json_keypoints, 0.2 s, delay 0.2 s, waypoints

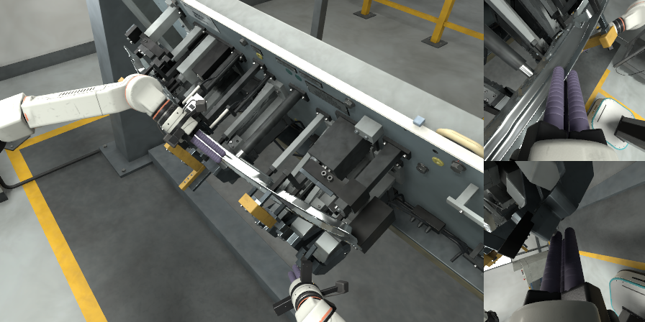R 784 -67 925, 46 68 -57, 52 -73 -45, 7. L 744 208 1157, 41 -69 -59, -69 -66 29, 9. Camera 362 -378 1800, 45 57 -69, 79 -61 0
{"right": {"points": [728.6, -147.7, 994.0, 777.0, -56.6, 931.2, 791.1, -76.7, 918.9]}, "left": {"points": [694.0, 291.0, 1227.3, 733.7, 198.1, 1161.0, 753.9, 217.3, 1152.5]}}

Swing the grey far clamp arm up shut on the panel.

{"right": {"points": [746.8, -144.3, 1033.4, 801.0, -57.4, 970.1, 810.6, -72.7, 960.7]}, "left": {"points": [694.2, 291.5, 1226.8, 736.8, 200.7, 1160.1, 751.0, 214.0, 1154.2]}}
